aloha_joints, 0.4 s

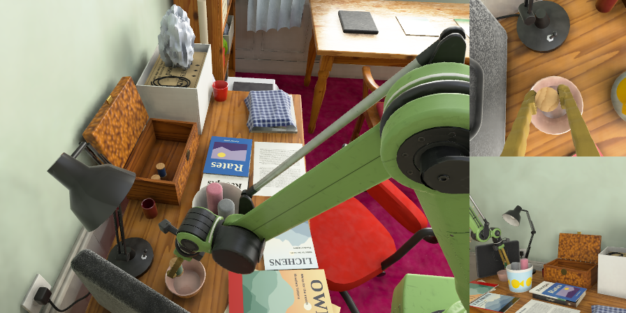R joints 14 35 149 0 69 0, 740 -175 119, 33 -9 -94, -24 -97 1, 32. Torso joints 291. Camera 536 238 1006, 7 -69 -72, -100 -10 0
[0.245, 0.610, 2.593, -0.002, 1.205, -0.001, 0.34, 0.291]

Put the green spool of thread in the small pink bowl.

[0.246, 0.621, 2.599, -0.001, 1.207, -0.001, 0.29, 0.291]
